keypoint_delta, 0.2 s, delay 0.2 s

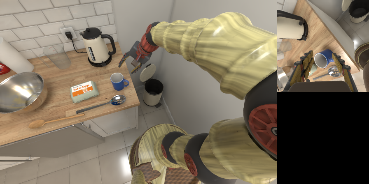R -60 504 457, -47 86 20, 80 51 -30, 66. Camera 1573, 0 86 50, 100 0 0

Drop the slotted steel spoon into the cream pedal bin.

R483494459491490493465491451
